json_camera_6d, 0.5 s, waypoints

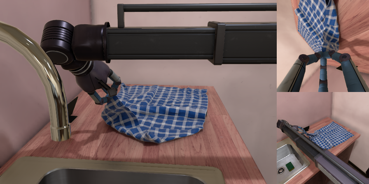R -78 1 756, 35 42 84, -91 37 19, 2, tips 0 -6 146, 7 5 142, -9 8 147. Camera 369, -1 -95 -30
{"arm": {"position": [-0.078, 0.001, 0.756], "rotation": [0.233, 0.829, -0.509, -0.908, 0.373, 0.193], "gripper": 0.002, "thumb": [0.000, -0.006, 0.146], "index": [0.007, 0.005, 0.142], "middle": [-0.009, 0.008, 0.147]}}

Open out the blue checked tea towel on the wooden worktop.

{"arm": {"position": [-0.153, 0.093, 0.719], "rotation": [0.371, 0.450, -0.812, -0.918, 0.311, -0.247], "gripper": 0.000, "thumb": [0.000, 0.001, 0.142], "index": [0.006, 0.003, 0.141], "middle": [0.001, -0.001, 0.141]}}
